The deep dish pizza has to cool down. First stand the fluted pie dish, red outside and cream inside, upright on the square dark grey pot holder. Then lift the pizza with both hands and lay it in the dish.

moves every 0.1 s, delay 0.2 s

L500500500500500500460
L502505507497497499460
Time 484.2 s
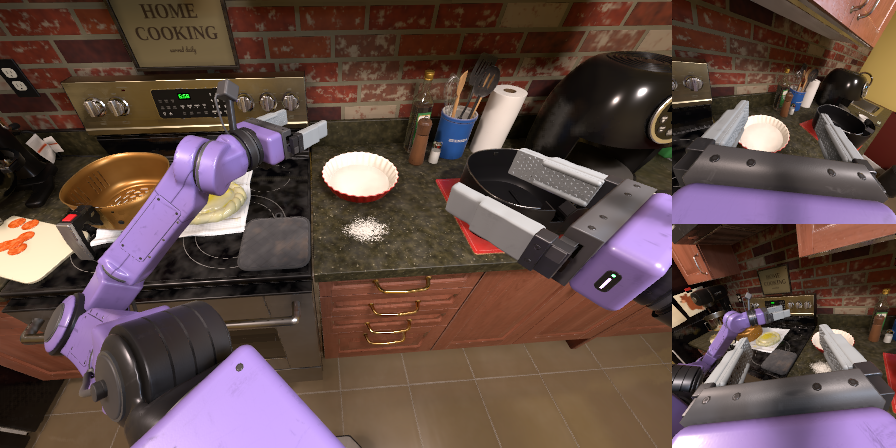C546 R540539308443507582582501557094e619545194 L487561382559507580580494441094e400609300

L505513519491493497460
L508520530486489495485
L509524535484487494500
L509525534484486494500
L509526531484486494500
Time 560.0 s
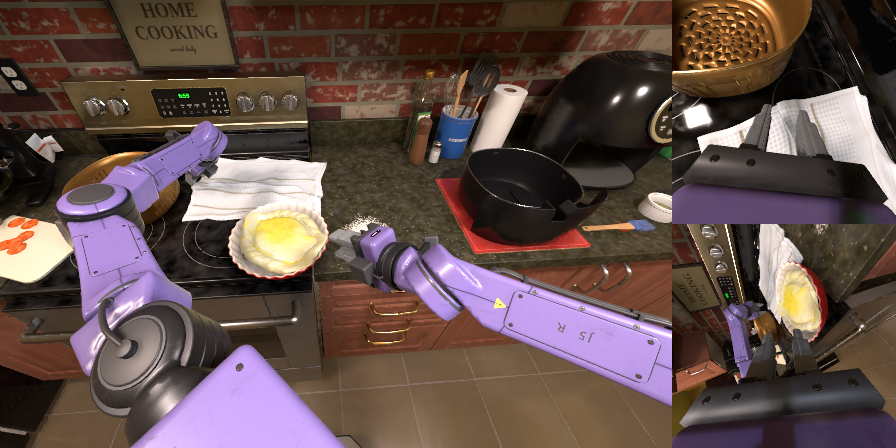C546 R503597335440545566532589468027e602561248 L390626426445579528535492593035e409575328

L499471477503479489500
L498473477503479489500
L496476476503479489500
L493480476503479490500
L489484476503479489500
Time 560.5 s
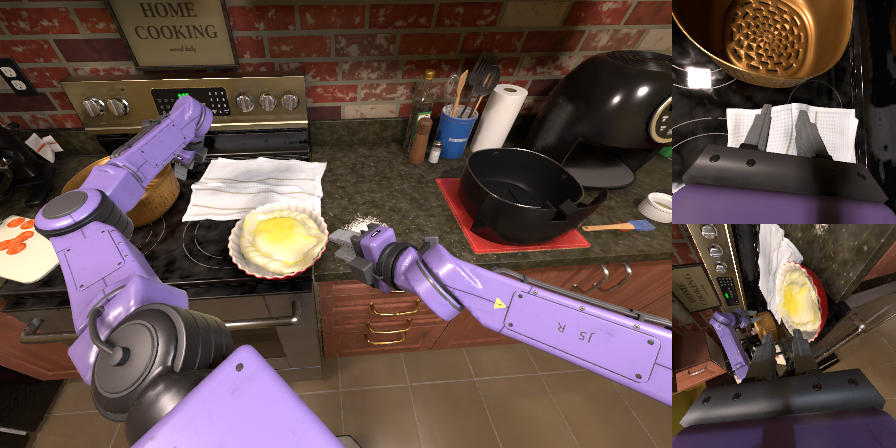C546 R503597335440545566532589468027e602561248 L390615417452586517507484598035e405575325

L487487475502479489500e491500491
L484490474502479489500e491500489
L482493474502479490500e490500487
L479497474503479490500
L476500474503479490500
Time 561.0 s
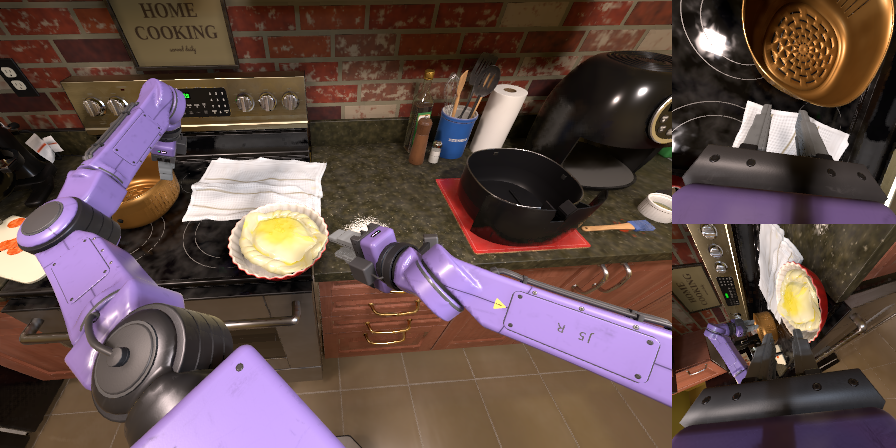C546 R503598335440545566532589468027e602561247 L384610406462592508473481594035e401576320

L475502474503479489500
L474502473503479489500
L475502474503479489500
L477502475503481490500
L484501483502487493500
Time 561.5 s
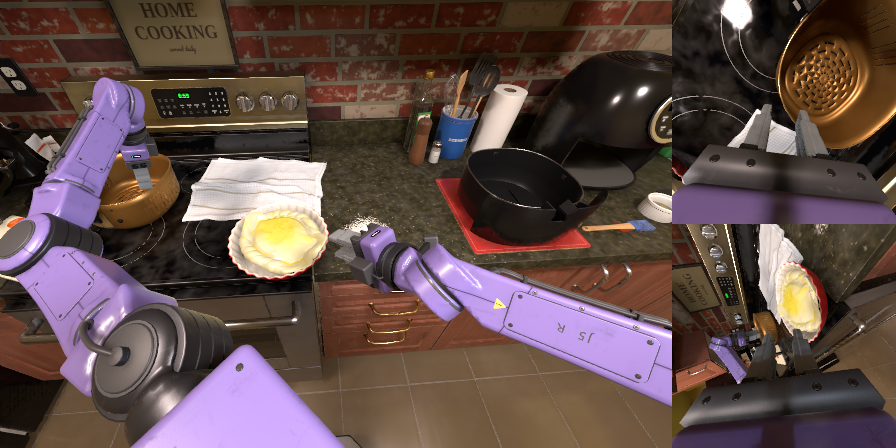C546 R503597335440545566532589468027e602561247 L373610395476597503442484580035e397579313

hold
hold
hold
hold
L502512500500497500500
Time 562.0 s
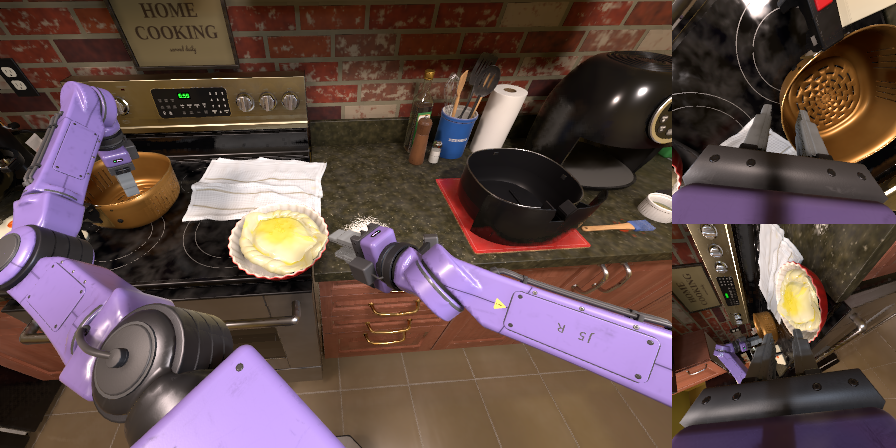C546 R503597335441545566532589468027e602561247 L369610391482598502432486572035e396580311

L503525501500494500500
L502535501
L498537501
L495536500
L494533500
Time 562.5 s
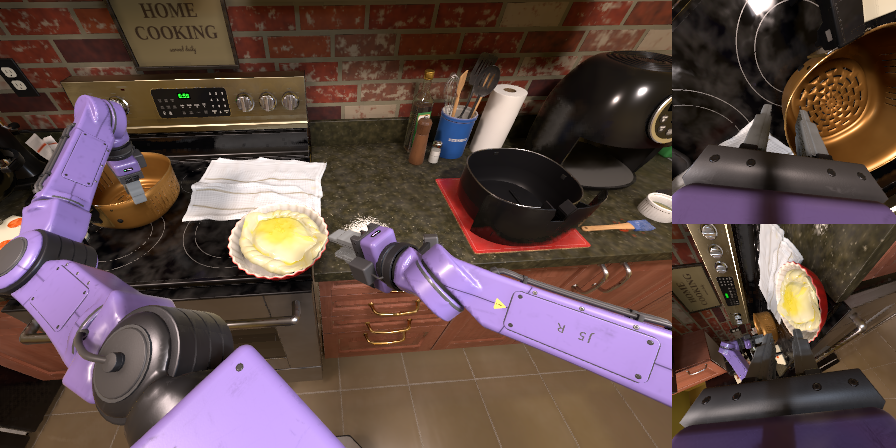C546 R503597335441546566532589468027e602561247 L369622391482598501429486569035e396583310

L496523500
hold
hold
L500499499500500500464
L500499499
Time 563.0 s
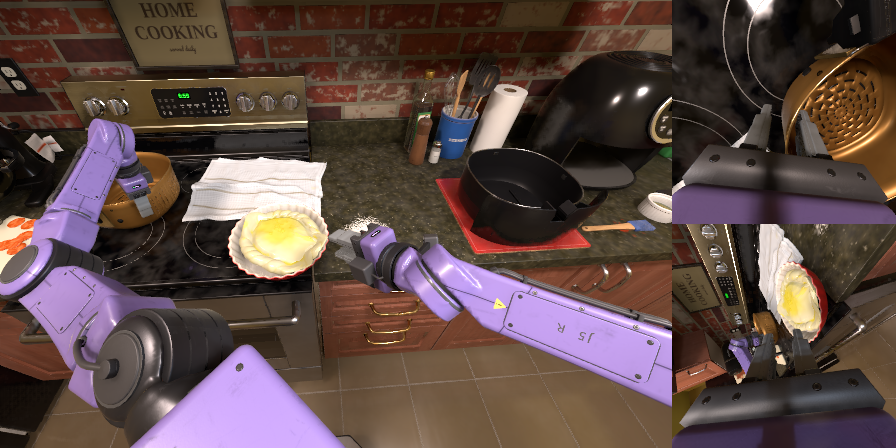C546 R503597335441545566532589468027e602561247 L368630391482598501429486569035e396587309

hold
hold
hold
hold
L500489500
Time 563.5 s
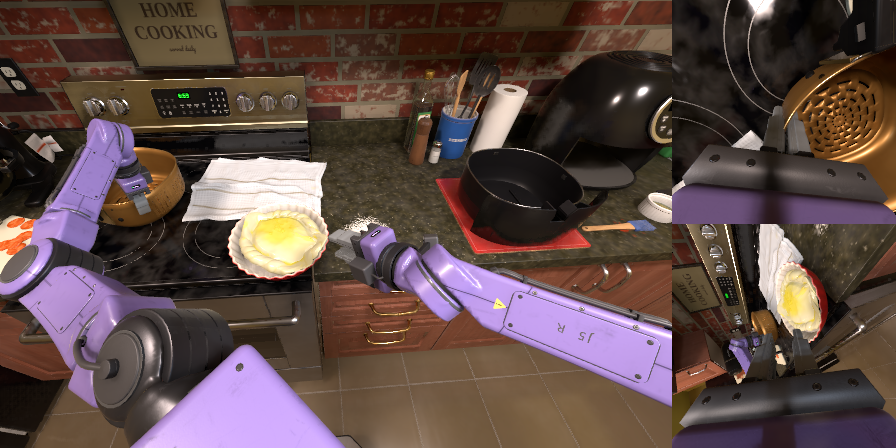C546 R503597335441546566532589468027e602561247 L368630391483599500429487569007e396586309

L502481500
L508475503
L517476505501501503500
L530483509501503502500
L540490513501504502500
L547496515501505502500
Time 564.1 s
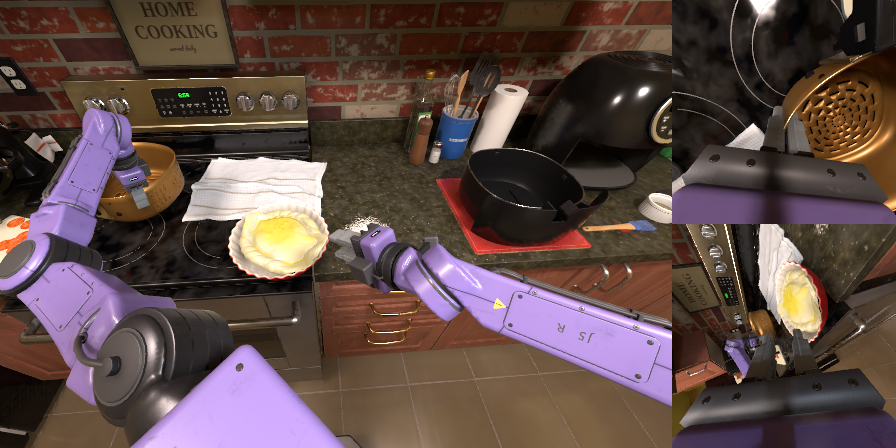C546 R503597335441546566532589468027e602561247 L371623392483599500428488569007e397584311

L549498516501505502500
L549497515501505502500
L549497515501504501500
L549496515501504501500
L549497515501504501500
